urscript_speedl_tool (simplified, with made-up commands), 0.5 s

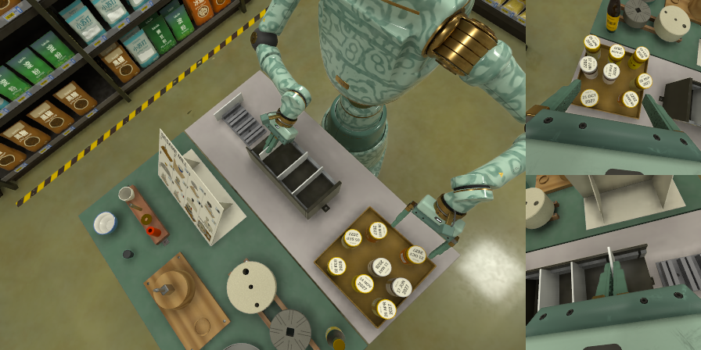R -121 1026 446, -51 75 -43, -64 0 77, 3. L 288 937 120, -43 80 -42, -71 -1 71, 110. Base. Camera 1173, -13 94 32, 99 13 0

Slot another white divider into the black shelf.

right: speedl(in_tool([0.001, -0.028, 0.002, 0.00, 0.00, 0.00]), a=5)
right: rq_move(255)
left: speedl(in_tool([0.000, 0.000, 0.000, 0.00, 0.00, 0.00]), a=5)
left: rq_move(0)
set_base([0.000, 0.000, 0.000])
